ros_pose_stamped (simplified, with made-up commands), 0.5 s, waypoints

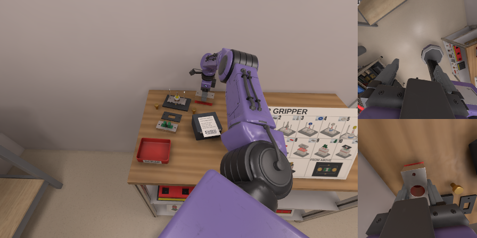R 438 -701 45, 0 0 -100, -42 91 0, 48. L 404 426 509, 0 0 -100, 0 -100 0, 94. Base. Head -50 49. Camera 100 -61 669, 41 -50 -76, -77 -64 0
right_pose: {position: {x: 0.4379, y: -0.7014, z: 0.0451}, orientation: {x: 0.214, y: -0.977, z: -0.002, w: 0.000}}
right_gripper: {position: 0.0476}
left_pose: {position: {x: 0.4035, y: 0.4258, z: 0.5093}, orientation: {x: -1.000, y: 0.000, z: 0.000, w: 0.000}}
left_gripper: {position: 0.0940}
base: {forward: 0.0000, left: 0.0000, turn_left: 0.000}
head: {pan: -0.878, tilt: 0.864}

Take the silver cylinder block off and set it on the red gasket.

right_pose: {position: {x: 0.4380, y: -0.7016, z: 0.0284}, orientation: {x: 0.214, y: -0.977, z: -0.002, w: 0.001}}
right_gripper: {position: 0.0616}
left_pose: {position: {x: 0.4031, y: 0.4268, z: 0.5091}, orientation: {x: -1.000, y: 0.000, z: 0.000, w: 0.000}}
head: {pan: -0.875, tilt: 0.864}
